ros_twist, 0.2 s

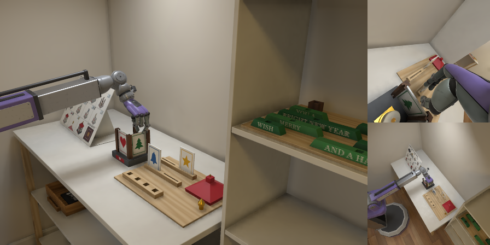R 790 92 959, -2 0 -100, 55 -83 -1, 22, tips 15 29 122, 23 66 123, 6 66 123, -9 32 78, -18 32 70. Base. Camera 371 -1199 1494, 41 84 -35, 90 -43 1

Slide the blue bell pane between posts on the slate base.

twist: {linear: {x: 0.005, y: -0.055, z: -0.005}, angular: {x: -0.04, y: 0.04, z: 0.71}}
gripper: {position: 0.022}
thumb: {thumb_x: 0.000, thumb_y: 0.000, thumb_z: 0.000}
index: {index_x: 0.000, index_y: 0.000, index_z: 0.000}
middle: {middle_x: 0.000, middle_y: 0.000, middle_z: 0.000}
ring: {ring_x: 0.000, ring_y: 0.000, ring_z: 0.000}
little: {little_x: 0.000, little_y: 0.000, little_z: 0.000}
cmd_vel: {linear: {x: 0.000, y: 0.000}, angular: {z: 0.00}}
